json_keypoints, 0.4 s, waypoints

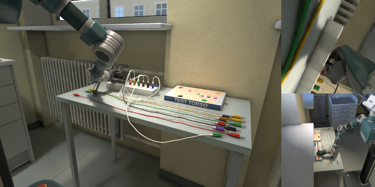R 598 -175 56, 63 -73 -27, 76 65 1, 0, tips 17 37 106, 18 58 109, 7 46 63, -11 43 55, -22 42 50. Base. Camera -287 -780 338, 82 47 -32, 49 -87 1
{"arm": {"points": [522.5, -87.0, 88.4, 590.2, -181.0, 55.8, 605.4, -168.0, 56.0], "thumb": [16.8, 36.7, 105.6], "index": [18.3, 57.6, 109.1], "middle": [6.6, 45.5, 63.0], "ring": [-10.6, 43.0, 55.2], "little": [-22.1, 42.4, 50.4]}, "base": [0.0, 0.0, 0.000]}

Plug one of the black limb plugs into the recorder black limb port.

{"arm": {"points": [519.1, -87.9, 82.2, 585.1, -183.4, 49.5, 603.4, -167.8, 49.6], "thumb": [16.2, 33.1, 105.5], "index": [17.7, 60.0, 109.3], "middle": [6.7, 45.5, 63.1], "ring": [-10.8, 43.2, 55.0], "little": [-21.7, 42.4, 49.7]}, "base": [0.1, 0.1, 0.001]}
